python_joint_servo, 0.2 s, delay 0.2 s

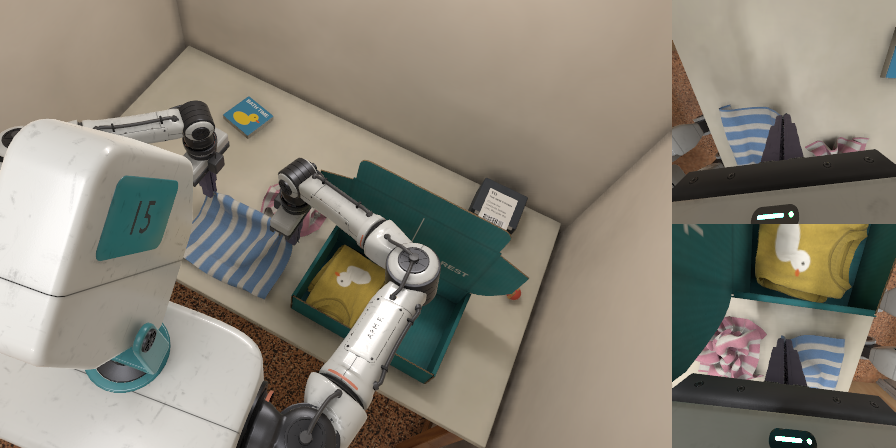R joints 86 18 -103 81 89 -76 -16, 500 -68 73, 0 0 -100, -98 18 0, 3. L joints 80 29 -89 77 82 -84 -51, 538 161 84, 0 0 -100, 98 -18 0, 3. Torso joints 405. Base. Camera -27 -229 1179, 47 6 -88, 32 -94 11
right.servo_j([1.507, 0.316, -1.792, 1.411, 1.545, -1.319, -0.282])
right.gripper.move(0.003)
left.servo_j([1.388, 0.498, -1.558, 1.345, 1.430, -1.465, -0.893])
left.gripper.move(0.003)
torso.move(0.405)
base.move(0.000, 0.000, 0.000)

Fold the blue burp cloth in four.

right.servo_j([1.630, 0.342, -1.728, 1.454, 1.643, -1.444, -0.294])
right.gripper.move(0.002)
left.servo_j([1.488, 0.512, -1.507, 1.366, 1.495, -1.583, -0.893])
left.gripper.move(0.005)
